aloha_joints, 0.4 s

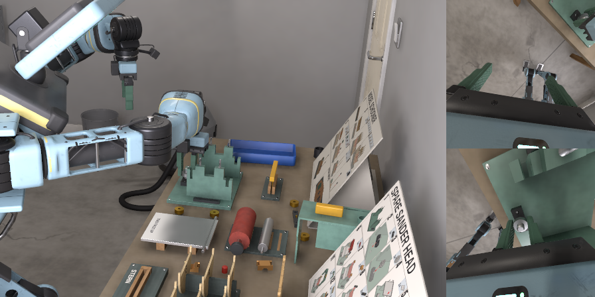R joints 123 -11 -91 58 91 -89 9, 537 116 40, 0 0 -100, 87 -49 0, 27. L joints 139 63 -77 125 -67 108 -113, 386 281 211, 0 0 -100, 0 -100 0, 110. Torso joints 323. Base. Camera 248 -1400 752, 23 90 -38, 97 -23 4
[2.433, 1.099, -1.339, 2.182, -1.165, 1.883, -1.978, 1.00, 2.139, -0.188, -1.592, 1.018, 1.582, -1.555, 0.150, 0.24, 0.323, 0.000, 0.000, 0.000]

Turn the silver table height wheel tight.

[2.436, 1.097, -1.336, 2.181, -1.162, 1.886, -1.975, 1.00, 2.154, -0.184, -1.614, 1.027, 1.609, -1.546, 1.076, 0.15, 0.321, 0.000, 0.000, 0.000]
